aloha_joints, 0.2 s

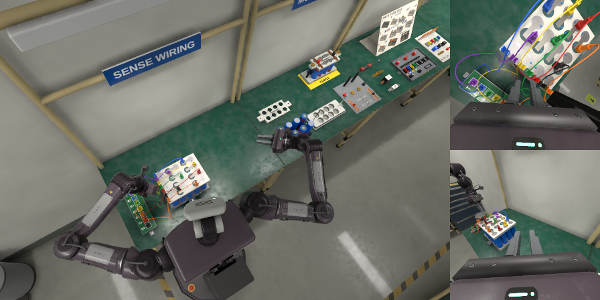R joints 111 129 -96 108 -64 51 -137, 348 -464 372, 67 66 -34, 70 -71 0, 18. L joints 85 51 -89 116 -70 3 -74, 427 98 210, 3 -34 -94, -76 -62 20, 19. Torso joints 749. Base. Camera -55 68 1560, 33 -27 -91, -51 -86 7
[1.488, 0.885, -1.545, 2.025, -1.230, 0.052, -1.295, 0.17, 1.945, 2.260, -1.672, 1.880, -1.116, 0.898, -2.398, 0.16, 0.749, 0.000, 0.000, 0.000]

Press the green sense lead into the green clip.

[1.606, 0.752, -1.646, 2.001, -1.281, 0.041, -0.881, 0.17, 1.939, 2.263, -1.677, 1.881, -1.108, 0.900, -2.401, 0.16, 0.751, 0.000, 0.000, 0.000]
